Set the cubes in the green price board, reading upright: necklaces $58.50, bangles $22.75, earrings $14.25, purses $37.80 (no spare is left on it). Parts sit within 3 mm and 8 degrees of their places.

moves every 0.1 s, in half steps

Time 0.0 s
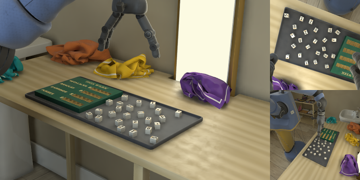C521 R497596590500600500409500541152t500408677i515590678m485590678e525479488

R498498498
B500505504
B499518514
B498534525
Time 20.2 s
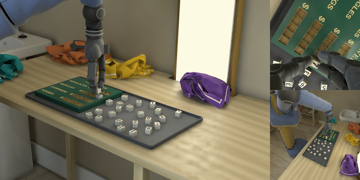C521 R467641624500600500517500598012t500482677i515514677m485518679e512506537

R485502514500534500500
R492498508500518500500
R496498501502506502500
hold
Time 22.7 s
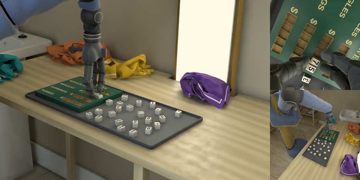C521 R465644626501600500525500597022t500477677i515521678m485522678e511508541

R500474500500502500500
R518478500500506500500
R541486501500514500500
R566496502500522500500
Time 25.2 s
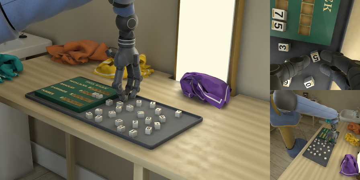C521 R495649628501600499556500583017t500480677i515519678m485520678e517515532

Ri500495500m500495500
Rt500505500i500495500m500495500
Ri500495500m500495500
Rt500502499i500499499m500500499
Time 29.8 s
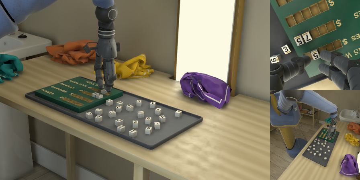C521 R476642635499600501461499592016t500480677i515519678m485519678e509504543

R517478486498502500500
R539486473498504498500e520514463
R564496455500506498500e530524442
R582502443500508500500
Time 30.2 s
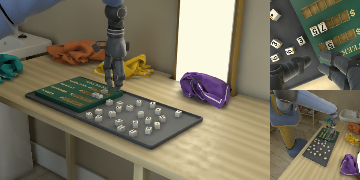C521 R487641628500600500465500593017t500480677i515519678m485519678e512505534

R583504441500508500500
R576510444500508498500
R560512456500506498500
R543510470498504498500
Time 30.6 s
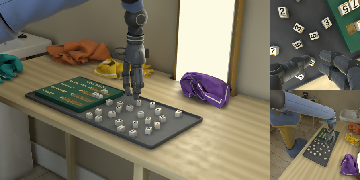C521 R503643617499600501469499595017t500480677i515519678m485519678e518511519

R521504485
hold
hold
hold
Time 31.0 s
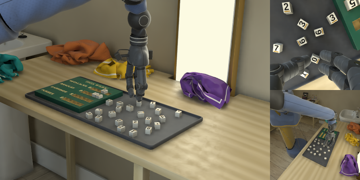C521 R505644616500600500470500595017t500480677i515519678m485519678e518512518

hold
R498498498t500496500i500503500m500504500
R498502498t500495500i500504500m500505500
R498504498502500498500
R498506498
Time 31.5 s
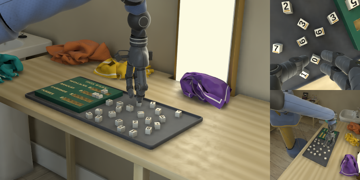C521 R505645616500600500470500595025t500476677i515523678m485523678e518512518

R498512498
R498516498
R498514498
R498508498
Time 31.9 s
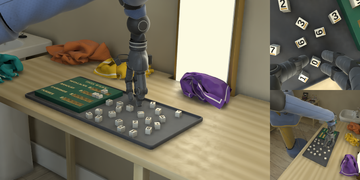C521 R505648616501600500470500595026t500475677i515523678m485524678e519513519

hold
hold
hold
Rt500506500i500495500m500495500
hold
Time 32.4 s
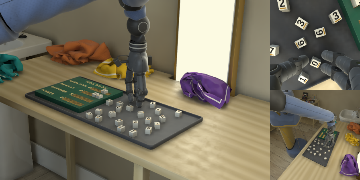C521 R505649616501600500470500595024t500476677i515523678m485523678e519514519

Rt500506500m500495500
Rt500505500i500495500m500495500
Rt500502499i500499500m500499500
Rt500503498i500499499m500498499
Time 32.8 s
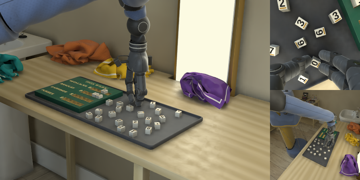C521 R505649616501600500470500595013t500482677i515517678m485519679e519514519

Rt500504499i500498500m500497499
R498492498i500498500m500496499
R498484498
R498474498
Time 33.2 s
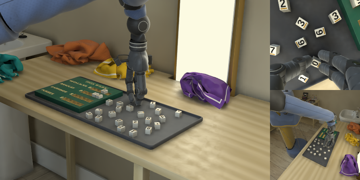C521 R505648616501600500470500595011t500483677i515515678m485519679e519513518

R494468501500492500500t500502499
R489466505500476500500
R482470510500456500500
R476478513498438500500e490484519
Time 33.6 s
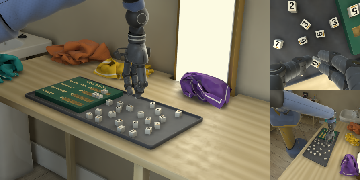C521 R503641617501600501453500588011t500483677i515515678m485519679e517509518

R472486514498424500500e489484525
R469492515500414500500
R467494518500410500500
R467496518500410500500
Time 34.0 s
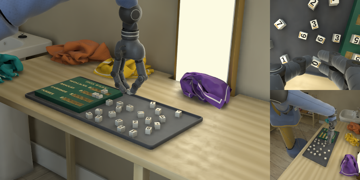C521 R497640620500600500415500552011t500483677i515515678m485519679e513503524

R467496518500408500500
R467496516500408500500
R467496518500406500500
R467496518500406500500
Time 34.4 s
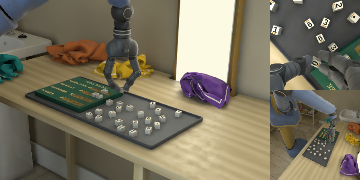C521 R490640625500600500403500476011t500483677i515515678m485519679e508497532

R467498518500408500500
R467498518502410500500e482486531
R469498517502416500500
R472500514500424502500e497506521
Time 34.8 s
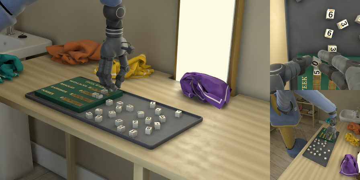C521 R483640629501600500439501421011t500483677i515515678m485519679e502491540

R477502509500438500500e511524512
R485504505500454500500e508520508
R489500505500472500500
hold
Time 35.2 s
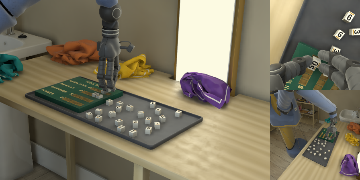C521 R480642631500600500471500404011t500483677i515515678m485519679e502493542

hold
hold
hold
R498502498500498502500
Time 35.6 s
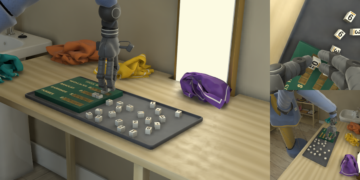C521 R480641631500600500472500404011t500483677i515515678m485519679e502493542

R498508498500496502500
R500512498500496500500
R498512498
R498508498
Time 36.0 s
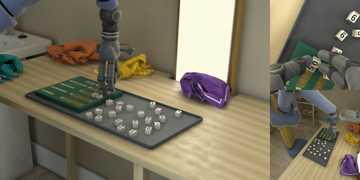C521 R480644631499600500474500403011t500483677i515515678m485519679e503495543

R498506498
hold
hold
hold
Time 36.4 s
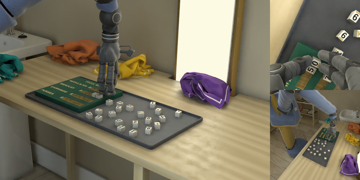C521 R480646631499600500474500403011t500483677i515515678m485519679e503495543

Rt500501500m500498499
Rt500499500m500499500
Rt500498500i500502500m500502500
Rt500497500i500503500m500503500
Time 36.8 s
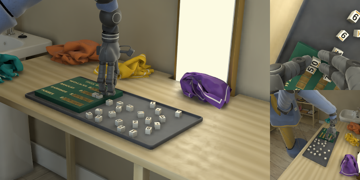C521 R480645631499600500474500403013t500482677i515515678m485519679e503495543

Rt500496500i500505500m500505500
Rt500496500m500503500
Ri500503501m500501500
Ri500502500m500499499
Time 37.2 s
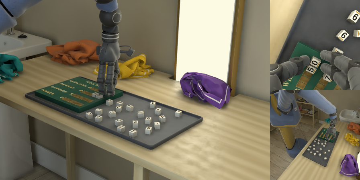C521 R480645631499600500474500403022t500477677i515520678m485523679e503495543

R498494498
R498490498i500501500
R498482498
R498474498
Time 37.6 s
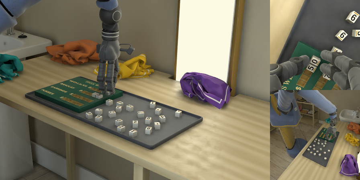C521 R480643631499600500474500403022t500477677i515521678m485522678e503494543

R505476493500502500500
R520482481500508500500
R540488469500514500500
R558492456500520500500
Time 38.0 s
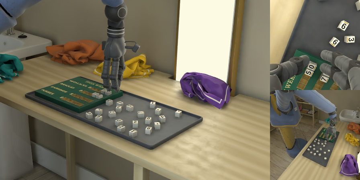C521 R486640626499600500467500406022t500477677i515521678m485522678e505494536

R572496445500524500500
R581496439500528498500
R584498436500528498500
R584500436500528498500e531536428
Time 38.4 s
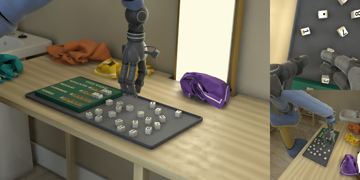C521 R504640613499600501448500414022t500477677i515521678m485522678e511498519

R581506441498528498500e529538436
R570510448498524498500
R556510459499520496500
R540510469499514496500
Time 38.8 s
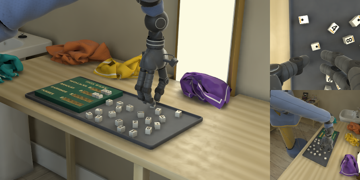C521 R519643603500600501434500424022t500477677i515521678m485522678e516505506

R522506481500508498500
hold
R500496498
hold
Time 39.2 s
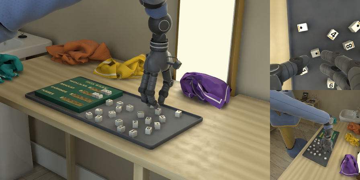C521 R521644602500600500433500426022t500477677i515521678m485522678e517507503

hold
R500504498t500498499i500502500m500502500
R500510498498500500500
R500514498t500498500
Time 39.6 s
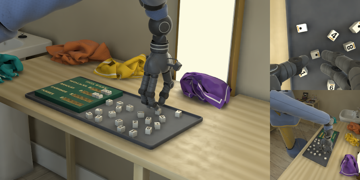C521 R522646601500600499433499426025t500475676i515523678m485523678e517507504

R498516498
R496514499
R496508499
hold
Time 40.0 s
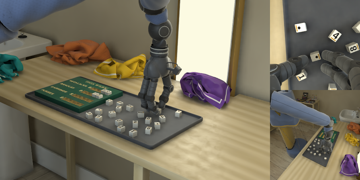C521 R521649601500600499433499426026t500475677i515523678m485524678e518508506

R498498498
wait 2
Rt500505500i500496500m500496500
Ri500495500
Rt500506500i500495500m500496500
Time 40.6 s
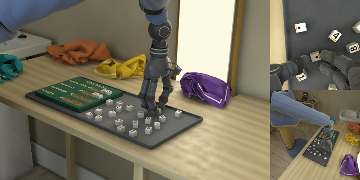C521 R521649601500600499433499426019t500479677i515520678m485521678e518509506

Rt500505500i500495500m500496500
Rt500505500i500495500m500496500
Rt500501500i500499500m500496500
Rt500502499i500498499m500500499
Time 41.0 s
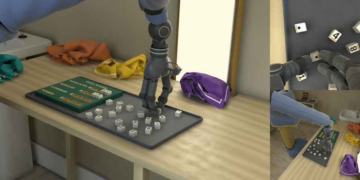C521 R521649601500600500433499426013t500481677i515518679m485517678e518509506

Rt500503499i500497499
R498496498t500504499i500496499m500500499
R498492498t500504499m500499501
R498488498
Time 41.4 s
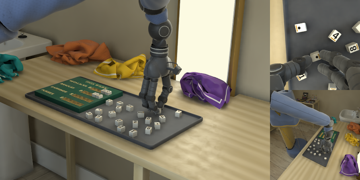C521 R521648601500600500433499426012t500483677i515518679m485517677e518508506

R498480498
R494472501
R479468509500504500500
R461466517500508500500
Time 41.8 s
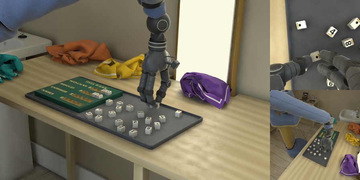C521 R519643603500600500431499427012t500483677i515518679m485516678e517506505

R439474528500512500500
R420482538500514500500
R408490545500516500500
R398494547500516500500
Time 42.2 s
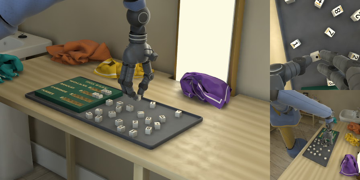C521 R501640611500600499424500435012t500483677i515518679m485516678e514501514

R396496550500518500500
R398496549502518502500
R398498547502518502500
R400498547502518502500
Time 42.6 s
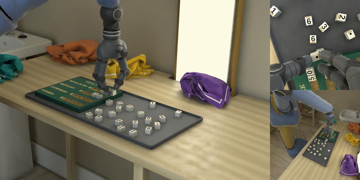C521 R482640621501600500417500445012t500483677i515518679m485516678e508497531

R408500545500516502500
R422500538500514502500e484504557
R443500527502510502500
R459500517502506502500
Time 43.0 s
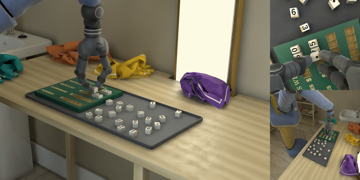C521 R464641629501600500411500454012t500483677i515518679m485516678e503495544

R477498509
R492498502
R498498498
hold
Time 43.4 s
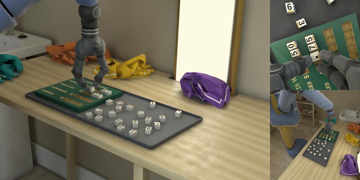C521 R463641630500600500411500455012t500483677i515518679m485516678e502495547

hold
R498502498500504502500
R498508498
R500512498
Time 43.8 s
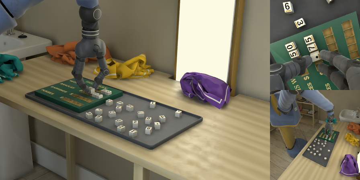C521 R463643630499600500410499456012t500483677i515518679m485516678e503497547

R498510500
R498510500
R498508498
hold
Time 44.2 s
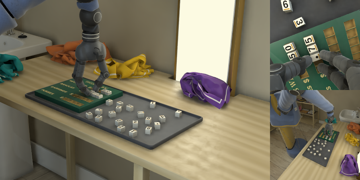C521 R463645630499600500410499456012t500483677i515518679m485516678e503498548

hold
hold
R498496498500502498500t500501500i500498499
Rt500499500i500499500
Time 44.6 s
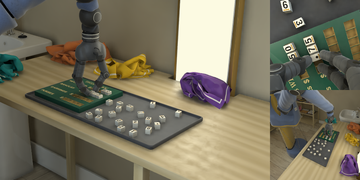C521 R463645630500600500410500457012t500482677i515519679m485516678e503498548

Rt500498500i500502500m500502500
Rt500497500i500503500m500503500
Rt500496500i500504500m500505500
Rt500496500
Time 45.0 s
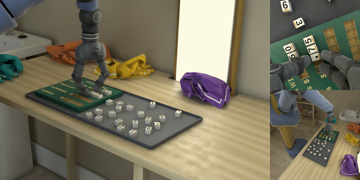C521 R463645630500600500410500457019t500478677i515522679m485520678e503498548

Ri500502499
Ri500500499
R498496498
R498490498t500500499
R498482498
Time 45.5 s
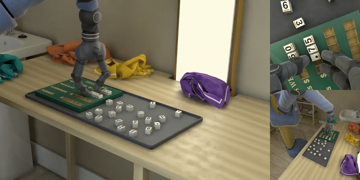C521 R463645630500600500410500457022t500477677i515522678m485521678e503497548

R498476498
R507476494500502500500
R526480486500506500500
R552488474500510500500
